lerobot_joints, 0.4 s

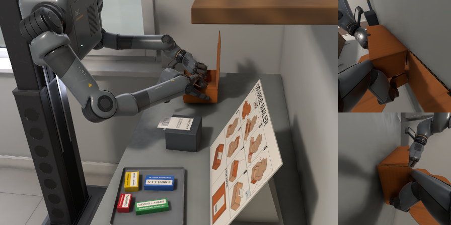R joints 30 16 -50 80 -143 26 114, 537 158 37, 75 13 -64, -14 99 4, 14, tips 16 34 122, 25 66 124, 6 62 124, -14 43 56. L joints -20 32 4 111 82 -32 -130, 526 361 43, 89 21 -40, -22 98 3, 0, tips 16 -37 107, 24 -52 110, 6 -45 63, -14 -42 56. Torso joints 700. Base. Camera 674 -1239 778, -18 84 -50, 98 18 -5
{"right_j1.pos": 30.1, "right_j2.pos": 15.7, "right_j3.pos": -50.3, "right_j4.pos": 80.1, "right_j5.pos": -143.0, "right_j6.pos": 26.3, "right_j7.pos": 114.4, "right_grip.pos": 15, "right_thumb_x.pos": 15.7, "right_thumb_y.pos": 33.6, "right_thumb_z.pos": 122.3, "right_index_x.pos": 25.2, "right_index_y.pos": 65.8, "right_index_z.pos": 124.4, "right_middle_x.pos": 5.6, "right_middle_y.pos": 62.2, "right_middle_z.pos": 123.8, "right_ring_x.pos": -13.5, "right_ring_y.pos": 42.7, "right_ring_z.pos": 56.3, "left_j1.pos": -20.2, "left_j2.pos": 31.9, "left_j3.pos": 4.5, "left_j4.pos": 110.9, "left_j5.pos": 81.5, "left_j6.pos": -31.6, "left_j7.pos": -129.9, "left_grip.pos": 0, "left_thumb_x.pos": 16.1, "left_thumb_y.pos": -36.7, "left_thumb_z.pos": 107.4, "left_index_x.pos": 24.4, "left_index_y.pos": -52.2, "left_index_z.pos": 109.5, "left_middle_x.pos": 5.6, "left_middle_y.pos": -45.2, "left_middle_z.pos": 63.4, "left_ring_x.pos": -13.5, "left_ring_y.pos": -42.5, "left_ring_z.pos": 56.4, "t1.pos": 700.1, "forward.pos": 0.0, "left.pos": 0.0, "turn_left.pos": 0.0}

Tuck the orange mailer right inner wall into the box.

{"right_j1.pos": 28.7, "right_j2.pos": 14.7, "right_j3.pos": -49.3, "right_j4.pos": 80.1, "right_j5.pos": -146.6, "right_j6.pos": 27.0, "right_j7.pos": 115.2, "right_grip.pos": 0, "right_thumb_x.pos": 17.1, "right_thumb_y.pos": 45.7, "right_thumb_z.pos": 118.3, "right_index_x.pos": 25.2, "right_index_y.pos": 60.4, "right_index_z.pos": 122.9, "right_middle_x.pos": 5.6, "right_middle_y.pos": 56.8, "right_middle_z.pos": 121.3, "right_ring_x.pos": -13.5, "right_ring_y.pos": 42.7, "right_ring_z.pos": 56.2, "left_j1.pos": -20.0, "left_j2.pos": 32.0, "left_j3.pos": 3.9, "left_j4.pos": 110.5, "left_j5.pos": 80.4, "left_j6.pos": -31.5, "left_j7.pos": -129.6, "left_grip.pos": 0, "left_thumb_x.pos": 21.1, "left_thumb_y.pos": -57.9, "left_thumb_z.pos": 94.4, "left_index_x.pos": 22.4, "left_index_y.pos": -30.8, "left_index_z.pos": 90.3, "left_middle_x.pos": 5.6, "left_middle_y.pos": -44.7, "left_middle_z.pos": 63.7, "left_ring_x.pos": -13.4, "left_ring_y.pos": -42.5, "left_ring_z.pos": 56.3, "t1.pos": 699.9, "forward.pos": 0.0, "left.pos": 0.0, "turn_left.pos": 0.0}
